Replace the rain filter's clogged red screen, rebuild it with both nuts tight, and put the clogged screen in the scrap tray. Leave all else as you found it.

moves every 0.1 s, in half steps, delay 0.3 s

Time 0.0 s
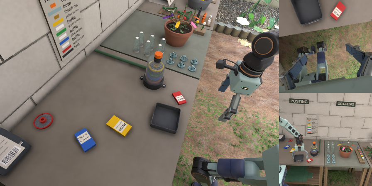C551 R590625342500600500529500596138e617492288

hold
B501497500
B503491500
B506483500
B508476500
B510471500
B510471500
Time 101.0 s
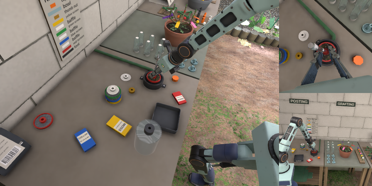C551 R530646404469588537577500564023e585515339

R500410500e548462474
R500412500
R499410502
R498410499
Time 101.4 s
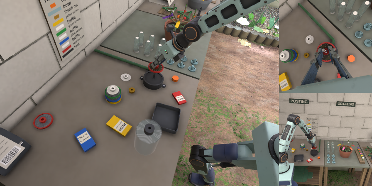C551 R530628404469588537577500564023e594506332

R496418493500498500500
R480452466500492500500
R465496437500484500500
R454534417500482500500
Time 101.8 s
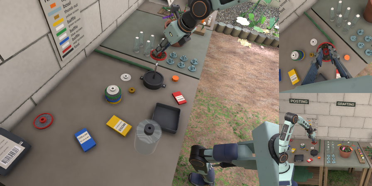C551 R530608404469588537577500564023e602500326

R452556410500480500500
R451566406500478500500
R452566408499480502500
R453566407498480501500
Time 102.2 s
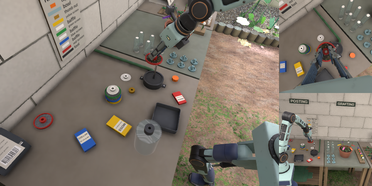C551 R522609389465588533569500572023e603497320

R455564413500480500500
R463568428500484500500
R472568449500488500500
R484568469498492499500
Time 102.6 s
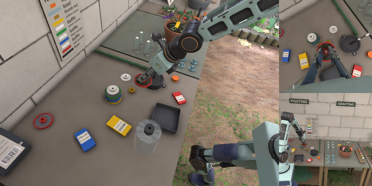C551 R512623369460588527557500582023e595499319

R492564483
R498564493
R501568498
R500564500
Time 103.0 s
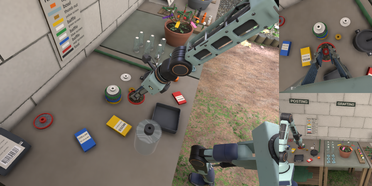C551 R507638359459588524550500587023e582505317

R502560501
R500542500
R500528500
R500512500
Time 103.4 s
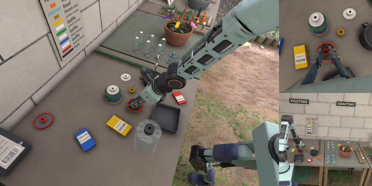C551 R506653359459588524550500587023e572513319

hold
hold
R500502500500500500515
hold
hold
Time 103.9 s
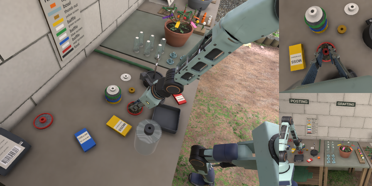C551 R507658359458588524550500586023e567517319

hold
hold
hold
R500474500
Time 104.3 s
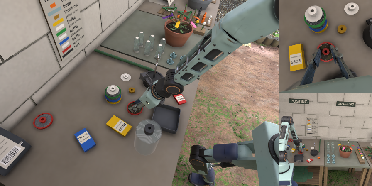C551 R507658359458588524550500586038e567518319

R500448500
R496428499502498501500
R486424496
R453438489501496502500
R420464483502492507500
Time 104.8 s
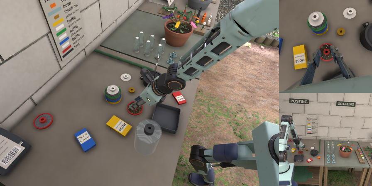C551 R506651359458588524550500587038e571514318

R395490474504490509500
R386500471506490510500
R380504470506488510500
R381506472504488509500
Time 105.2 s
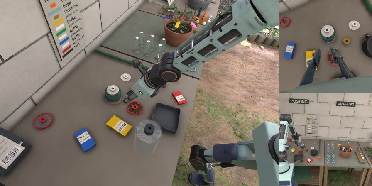C551 R494639356454586524546500589038e575509316

R379506472503488511500
R378506469505488512500
R380506470505488512500
R383504473505490512500
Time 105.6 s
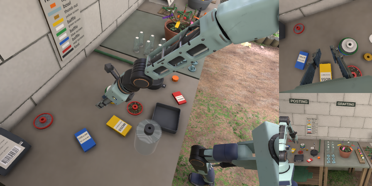C551 R468640349447582522539500592038e564518312

R381504472503490513500
R380506470503488513500
R380506470503488513500
R384506471503488511500
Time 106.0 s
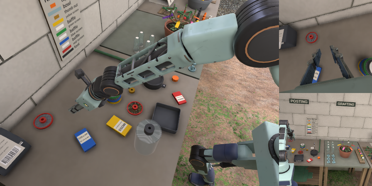C551 R442641343439577520531500595038e553531311

R401512475503490511500
R424520484504492509500
R457526491
R486524498
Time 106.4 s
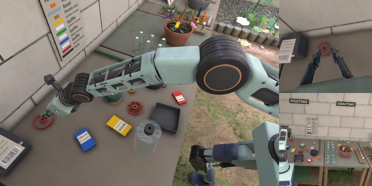C551 R417642336433572516523500597038e543551311

R498514501
hold
R500502500499500502500
R502500501
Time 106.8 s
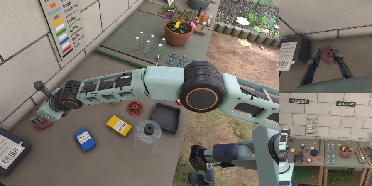C551 R409647334430570515520500598038e539567311

hold
hold
R496518507
R493534512
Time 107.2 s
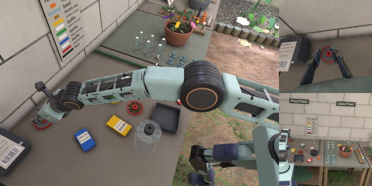C551 R409647334430569515520500598038e539567311

R494544509
R498538501
R499528498
R500518500
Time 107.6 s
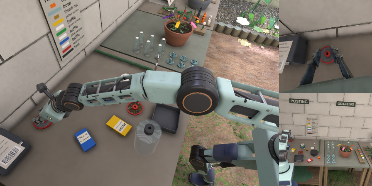C551 R408652336430570515521500598038e539572312

hold
hold
R500500500
hold
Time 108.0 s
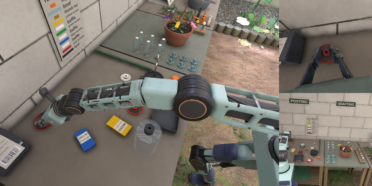C551 R408658336429569515520500598038e539578311

R500500500500500500479
hold
R500500500
hold
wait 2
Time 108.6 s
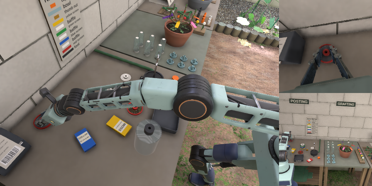C551 R408658336429569515520500598026e539578311

R500500500500500500490
hold
hold
hold
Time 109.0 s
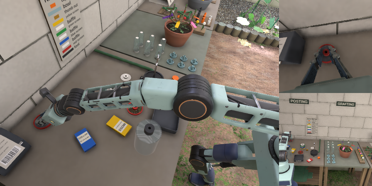C551 R408658336429569515521500598024e539578311

hold
R500478500
R502454501
R512432507
R531428517501504498500
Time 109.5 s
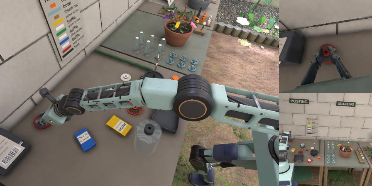C551 R408657336430569515520500598024e539578311

R558438532501510498500
R583454545498514499500
R598464553498514499500
R599466554501514498500
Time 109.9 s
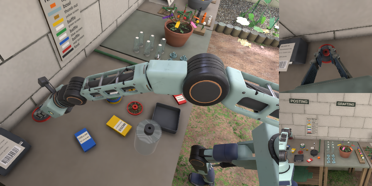C551 R413643339430569517523500597024e540563312

R598468553501516498500
R598468553501518498500
R598468553501516498500
R596468553501516498500
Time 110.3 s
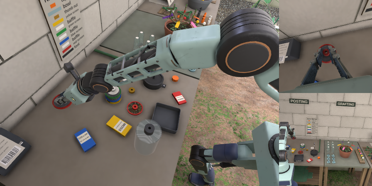C551 R434635350431569524533500594024e549538312

R599468556501516498500
R599468556499516498500
R596468553499516498500
R596468553501516498500
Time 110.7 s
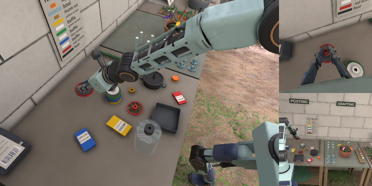C551 R455628362435569532544500590024e558523310

R598468553500516500500
R597468555500516500500
R597468555501514498500
R596468553501514498500
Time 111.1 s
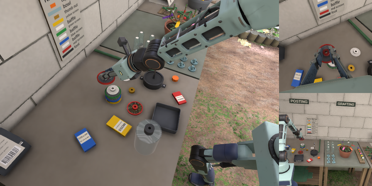C551 R477621373439569539554500584024e569512310

R598466553500516500500
R596466553500516500500
R598468553501516498500
R596468553499516498500
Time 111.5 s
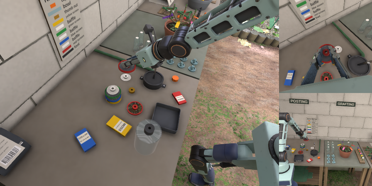C551 R498613385444569546563500577024e582503311

R592468550500514500500
R583474545500514500500
R562496533500510500500
R537516522501506498500e497502505
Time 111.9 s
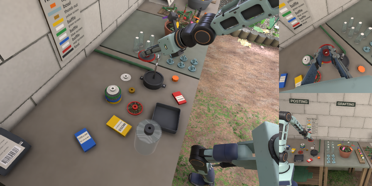C551 R519606397450569552572500569024e595497313

R517524513e481508503
R503520503
R500510500
hold
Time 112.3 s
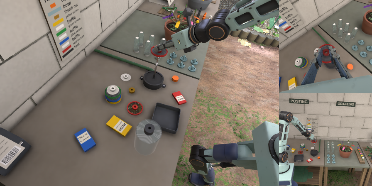C551 R531606403453570555576500565024e601496314

hold
R500502500
R498506499
R498510499
R498510501
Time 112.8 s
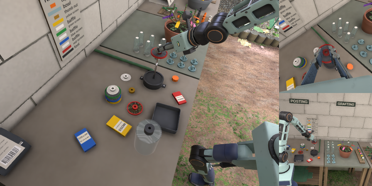C551 R531608403454570555576500565024e599497314

R499510502
R500510500
R501510498
R500510500
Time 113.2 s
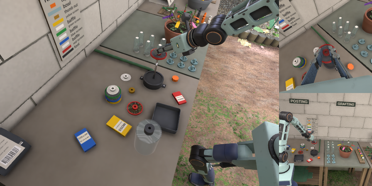C551 R531610403454570555576500565024e598497315

R500510500
R500510500
R500510500
R500510500
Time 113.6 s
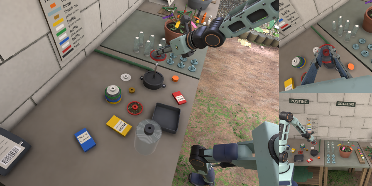C551 R531612403454569555576500565024e596498316

R500512500
R500512500
R500510500
R500510500
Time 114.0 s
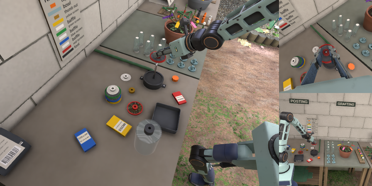C551 R531614403454569555576500565024e594499317

R502510501
R500510500
R501510498
R501512498
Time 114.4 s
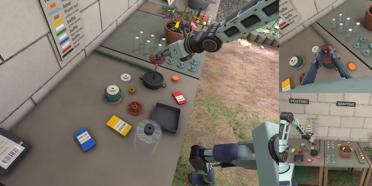C551 R531617403454570555576500565024e593500317

R502512501
R500510500
R500510500
R500510500
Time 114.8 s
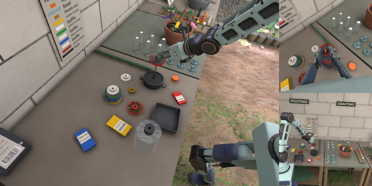C551 R531619403454569555576500565024e591501318

R500510500
R500510500
R500510500
R500510500
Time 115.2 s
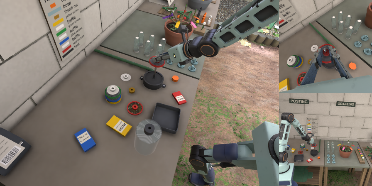C551 R531621403454569555576500565024e589502319

R500510500
R500512500
R500512500
R500510500
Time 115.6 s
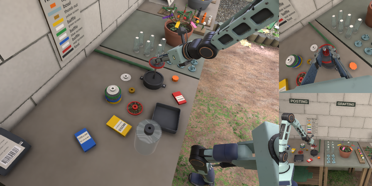C551 R531624403454569555576500565024e588503320

R500508500
hold
R500502500
hold
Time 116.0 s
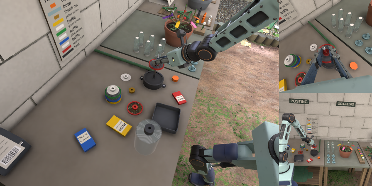C551 R531626403454569555576500565024e586505321

hold
R500520500
R500540500
R500554500
R501558498
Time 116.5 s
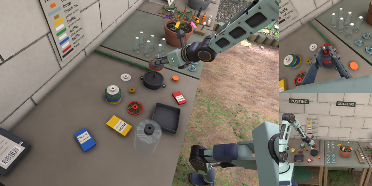C551 R531627403454569555576500565024e586505321

R500560500
R500558500
R502550501
R500540500
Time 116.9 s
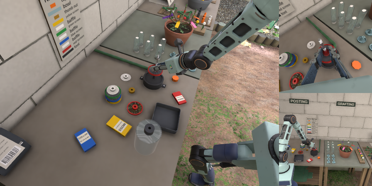C551 R531637403454569555576500565024e579511326

R500528500
R500516500
hold
hold
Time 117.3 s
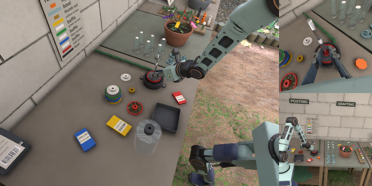C551 R531649403454569555576500565024e572520330

R501502498498502499513
hold
R500498500500500500500
Re495500495
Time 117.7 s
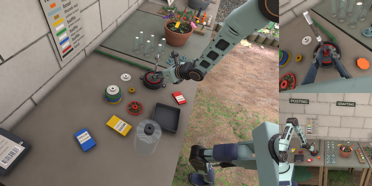C551 R531650403453569555576500565024e571521331

hold
hold
hold
hold
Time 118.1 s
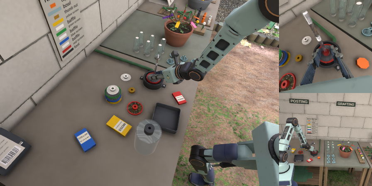C551 R531650403454569555577500564037e570521330

R500478500
R500452500
R500432500
R500422500
R500416500
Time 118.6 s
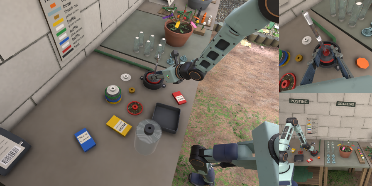C551 R531649403454570555577500564037e571520329

R500416500
R499418502
R498418501
R487424503498498499500
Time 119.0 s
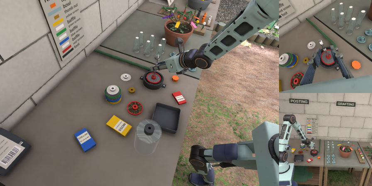C551 R531632403454569555577500564037e582508323

R472436505495496497500
R447488511492494492500
R424540515489492489500
R411572515485490488500
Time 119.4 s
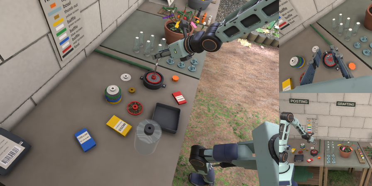C551 R530614403454570554576500565037e594499317

R413572516485492488503
R413572514487490488500
R410576513487490488500
R428572514490492489500
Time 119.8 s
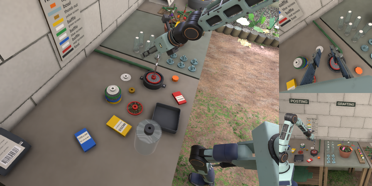C551 R515619406457578546573500569037e592505328

R444568508492494492500
R466562503495496497500
R483556502498498499500
R496540501
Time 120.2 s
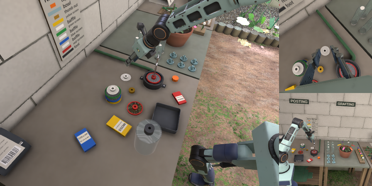C551 R497634409463586535568500573040e581522343

R498526499
R500512500
hold
hold
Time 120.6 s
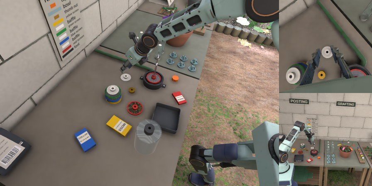C551 R492646410464588532567500574040e575532347

R500516500
R500536500
R500546500
R500538500
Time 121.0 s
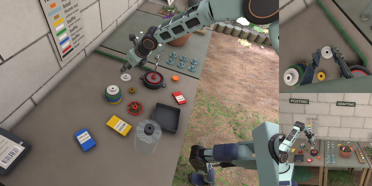C551 R492648410464588532567500574040e575533348

R500526500
R500516500
R500506500
R500502500
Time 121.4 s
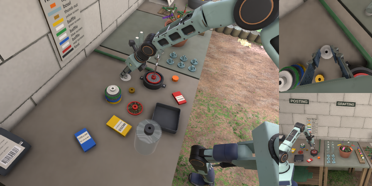C551 R492656410464588532567500574040e572537349

hold
hold
R500500500500500500477
hold
hold
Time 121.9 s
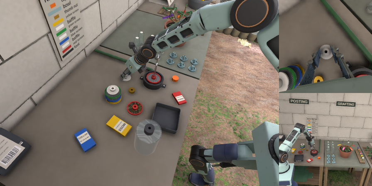C551 R492658410464588532567500574040e571539349

hold
hold
hold
hold
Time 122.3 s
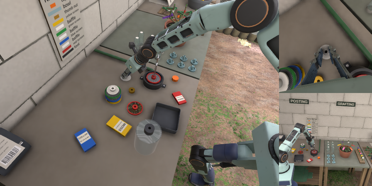C551 R492658410464588532567500574023e571539349

R500500500500500500490
hold
hold
hold
hold
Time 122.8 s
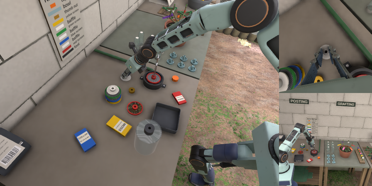C551 R492658410464588532567500574023e571539349

R500476500
R500448500
R500424500
R502416501
R500410500e535458495
